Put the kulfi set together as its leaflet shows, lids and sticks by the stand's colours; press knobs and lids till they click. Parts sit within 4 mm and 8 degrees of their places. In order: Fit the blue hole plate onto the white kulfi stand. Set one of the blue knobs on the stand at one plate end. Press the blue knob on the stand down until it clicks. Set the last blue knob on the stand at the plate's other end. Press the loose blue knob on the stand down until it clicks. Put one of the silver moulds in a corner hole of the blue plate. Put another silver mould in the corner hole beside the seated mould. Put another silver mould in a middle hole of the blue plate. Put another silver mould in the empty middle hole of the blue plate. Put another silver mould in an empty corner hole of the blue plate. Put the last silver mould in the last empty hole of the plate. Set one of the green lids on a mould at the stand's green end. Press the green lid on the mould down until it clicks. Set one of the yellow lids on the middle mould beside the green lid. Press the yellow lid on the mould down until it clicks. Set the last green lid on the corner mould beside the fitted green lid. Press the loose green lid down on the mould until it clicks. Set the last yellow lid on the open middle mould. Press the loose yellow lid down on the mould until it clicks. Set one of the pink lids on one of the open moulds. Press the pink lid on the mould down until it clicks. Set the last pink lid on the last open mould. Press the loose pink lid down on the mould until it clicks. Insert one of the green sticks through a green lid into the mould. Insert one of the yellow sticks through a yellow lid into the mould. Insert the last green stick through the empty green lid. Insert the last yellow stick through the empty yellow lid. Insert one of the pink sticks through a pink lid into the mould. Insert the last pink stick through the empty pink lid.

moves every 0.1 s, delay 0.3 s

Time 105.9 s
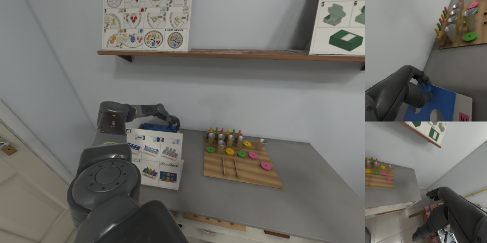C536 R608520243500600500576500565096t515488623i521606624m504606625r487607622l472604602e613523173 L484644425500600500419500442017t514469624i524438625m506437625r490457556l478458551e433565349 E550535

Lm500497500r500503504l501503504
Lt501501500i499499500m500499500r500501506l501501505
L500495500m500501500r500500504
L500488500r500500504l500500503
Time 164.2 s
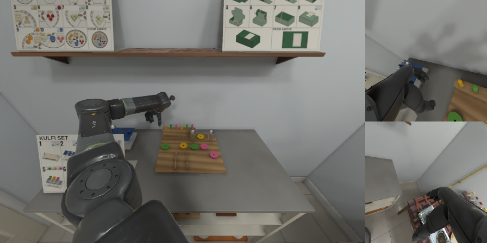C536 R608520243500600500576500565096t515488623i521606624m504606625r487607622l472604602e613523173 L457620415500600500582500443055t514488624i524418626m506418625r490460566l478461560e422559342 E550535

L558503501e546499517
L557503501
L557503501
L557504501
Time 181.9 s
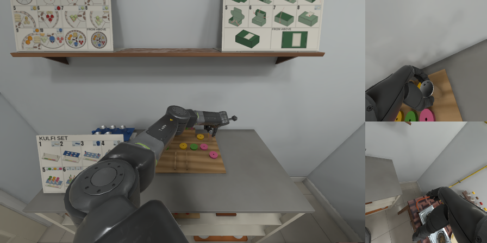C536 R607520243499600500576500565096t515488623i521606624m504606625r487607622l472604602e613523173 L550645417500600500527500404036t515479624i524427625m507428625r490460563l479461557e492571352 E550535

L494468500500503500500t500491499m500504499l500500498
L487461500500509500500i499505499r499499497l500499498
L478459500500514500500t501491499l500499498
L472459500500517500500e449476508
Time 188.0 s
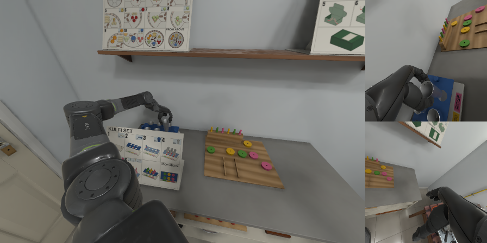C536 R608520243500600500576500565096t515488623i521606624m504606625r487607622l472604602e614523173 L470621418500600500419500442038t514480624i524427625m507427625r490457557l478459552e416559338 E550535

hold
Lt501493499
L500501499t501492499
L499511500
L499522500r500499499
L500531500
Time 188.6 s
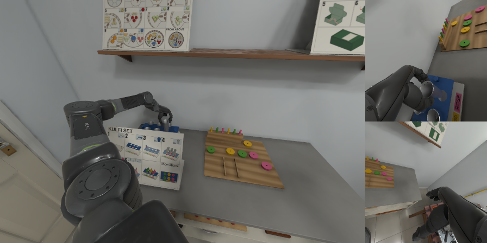C536 R608520243500600500576500565096t515488623i521606624m504606625r487607622l472604602e614523173 L470621418501600500419500442038t515480624i524427625m507427625r489458558l478459553e416559338 E550535

L500535499
L500532499
L500526499
L501519499
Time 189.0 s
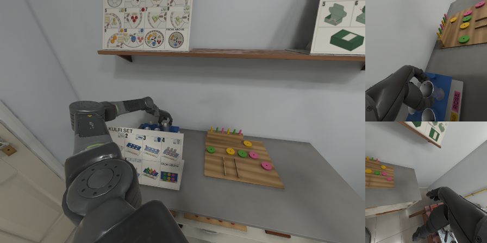C536 R608520243500600500576500565096t515488623i521606624m504606625r487607622l472604602e614523173 L470631419501600500419500442038t515480624i524427625m507427625r490457557l478459553e418559339 E550535

L501514499
L501507499
hold
hold
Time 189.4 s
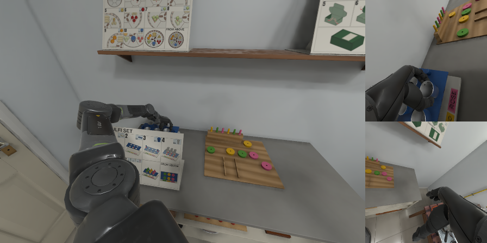C536 R608520243500600500576500565096t515488623i521606624m504606625r487607622l472604602e614523173 L470642418501600499419500442038t515480624i524427625m507427625r490457557l478459553e421561342 E550535

hold
Lt500495499i500503499
L500500499t500498500i500501500m500501500
Lt500501500i500499500m500499500
Lt500501500i500499500m500498500
Lt500502500i500498500m500498500
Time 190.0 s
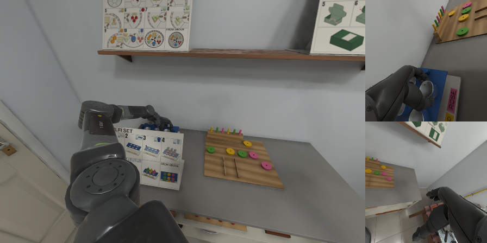C536 R608520243500600500576500565096t515488623i521606624m504606625r487607622l472604602e613523173 L470643419501600500419500441038t515480624i524427625m507427625r490457557l478459553e422561343 E550535

Lt500503500i500497500m500497500
Lt500504500i500495500m500495500r500501501l500500501
Lr500502504
Lr500500504l501503503
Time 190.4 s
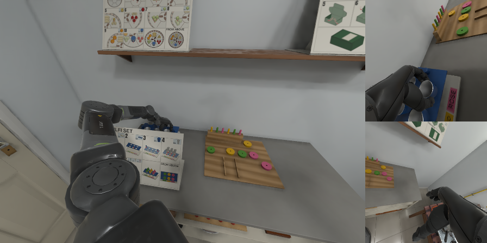C536 R608520243500600500576500565096t515488623i521606624m504606625r487607622l472604602e614523173 L470644418500600500419500442041t515482624i524425625m507425625r490457557l478459553e422561343 E550535

Lr500500504l501502504
L501496499r500499503
L501486499r500500502
L502474500t500503500i500498500m499498500r500500502l500500502
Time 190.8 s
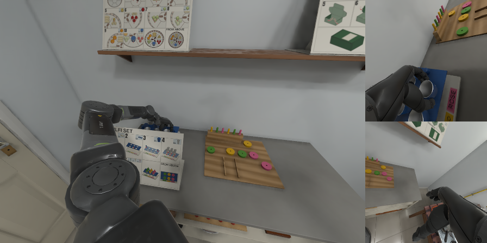C536 R608520243500600500576500565096t515488623i521606624m504606625r487607622l472604602e614523173 L470644418501600500419500442049t514485624i524421625m507421626r490459560l478460554e422561343 E550535

L506465504500498500500t500507500i500494500m499494500
L515463510500494500500l501500502
L527476520500489501500m500496500r500501501
L539493527500484501500e531499521
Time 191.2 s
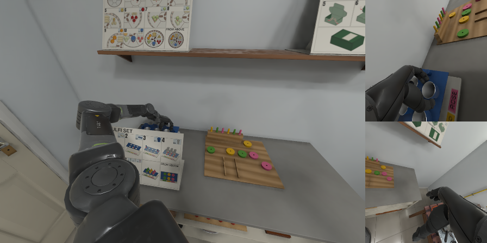C536 R608520243500600500576500565096t515488623i521606624m504606625r487607622l472604602e614523173 L470637419501600500419500441052t514487624i524420625m506419626r490458564l478461558e420560341 E550535

L548504526500482500500e539499523
L552506520501482500500r500501501e541497522
R501500499 L550508509500482500500
L549506501501481500500
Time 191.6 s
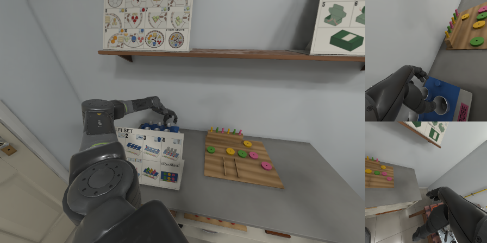C536 R608520243500600500576500565096t515488623i521606624m504606625r487607622l472604602e614524173 L482630428500600499430500428062t514492624i524415625m506414626r490459565l479461559e431560348 E550535

L548506493501480500500
L550506488501480500500
L550507484500480500500
L550508481500480500500
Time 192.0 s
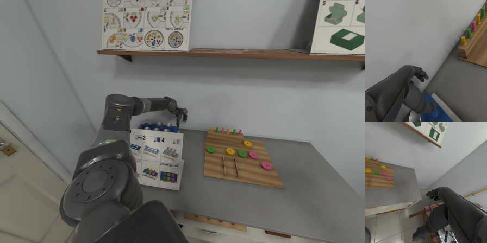C536 R608520243500600500576500565096t515488623i521606624m504606625r487607622l472604602e613523173 L499633431500600499448499415063t514492624i524415625m506414626r490460566l479461560e441559352 E550535

L546508478500481500500
L543506476501481500500
L540506469500481500500e539498502
L539506462500481500500
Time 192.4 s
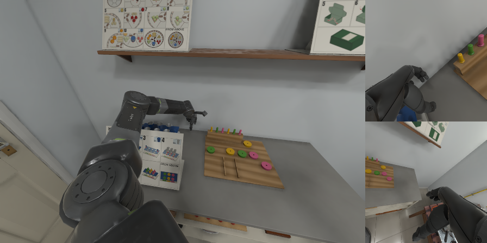C536 R607520243500600500576500565096t515488623i521606624m504606625r487607622l472604602e613523173 L519636426500600499473499404063t514492624i524415625m506414626r490460566l479461560e456558356 E550535

L534505457500481500500
L529506453500481500500
L521506458500483500500
L515506466500486500500e525502496
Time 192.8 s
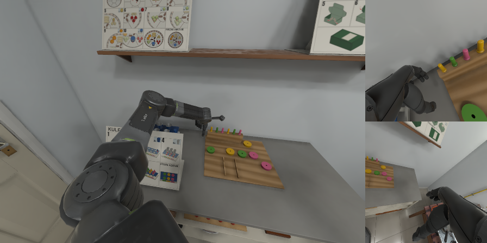C536 R607520243500600500576500565096t515488623i521606624m504606625r487607622l472604602e613523173 L536639415500600500499500400063t514492624i524415625m506414626r490460566l479461560e471558357 E550535

L510509477499491500500
L506512485499496500500
L502513492
L501508497
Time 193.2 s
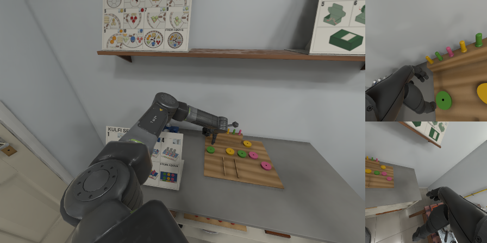C536 R607520243499600500576500565096t515488623i521606624m504606625r487607622l472604602e613524173 L545643399500600500523500403063t514492624i524415625m506414626r490460566l479461560e482560356 E550535

L500505499
L499503500
L499502499
hold
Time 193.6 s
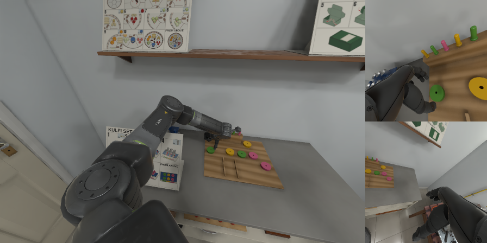C536 R607521243499600500576500565096t515488623i521606624m504606625r487607622l472604602e613524173 L547648394500600500527500404063t514492624i524415625m506414626r490460566l479461560e485563355 E550535

hold
hold
L499508499
L500517499
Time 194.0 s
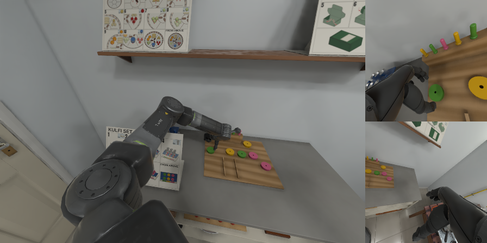C536 R607521243499600500576500565096t515488623i521606624m504606625r487607622l472604602e613524173 L547649394500600500526500404063t514492624i524415625m506414626r490460566l479461560e485563355 E550535

L500524498
L500522499501500500500t501497500i500503500m500503500
L499520499t501495500i500505500m500505500
L499514499t500495500i500505500m500505500e508508498
L500507499t500495500i500505500m500505500e506503499
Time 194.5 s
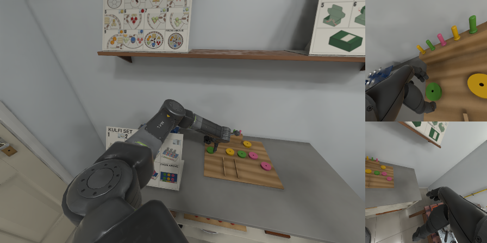C536 R607521243499600500576500565096t515488623i521606624m504606625r487607622l472604602e613524173 L548656394500600499526500404063t515492624i524415625m506414626r490460566l479461560e488568354 E550535

Lt500496500i500504500m500505500
Lt500496500
Lt500494500i499502500m500503499
Lt501482498i499508499m500507498r500500497l500499498
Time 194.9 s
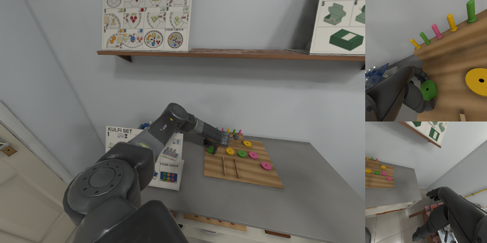C536 R607520243499600500576500565096t515488623i521606624m504606625r487607622l472604602e613523173 L548661394499600500527500404052t515487624i524421625m506420626r490460566l479461560e490569354 E550535

Lt502473494i499513498m500512496l500500497
Lt502476495i499512498r500500497l501500497
L499492499t501480496m500512497r500500497l501500497
L498479500t501484497i499510499m500510498r500500497
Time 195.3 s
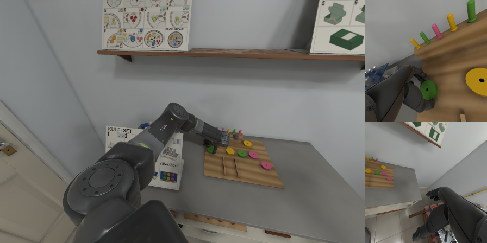C536 R607520243499600500576500565096t515488623i521606624m504606625r487607622l472604602e613523173 L548661394500600500527500404048t515485625i524422625m506422625r490460565l479461559e490569354 E550535

L495464502t500486498i499508499m500508499r500500497l500500498
L488454504t500487498i499507499m500507499r500499497l500500498e478473507
L478452509500499500500t500489499i499506500m500506499l500499498e469471507
L466456514500498500500t501490499i499505500r500499497l500499498e461475505
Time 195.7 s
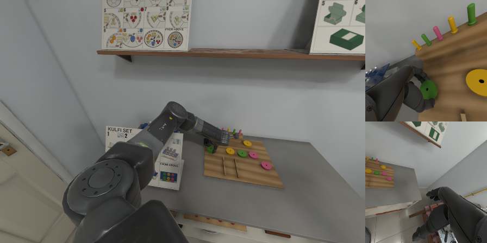C536 R607520243499600500576500565096t515488623i521606624m504606625r487607622l472604602e613523173 L547657394500600500527500404047t515485624i524423625m506423625r490460561l479461555e488567354 E550535

L457468518t501491499m500505499e456483504
L451478521499498500500t501491499i499504499r500499498l500499499e456490502
L448486522499497500500t501492499m500504499r500498499e456493499
L446491523500497500500i500504499
